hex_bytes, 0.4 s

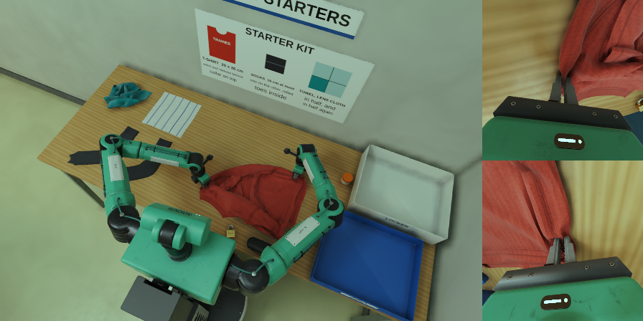R 332 1466 717, -8 99 -14, 38 16 91, 9. L -156 1468 655, 13 98 -13, 67 -18 -72, 7. Base. Camera 2303, 2 88 48, 100 -3 0

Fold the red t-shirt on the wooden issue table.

7F076A6B97937FF7FEF808027DD69B9037E191AFCD800800800
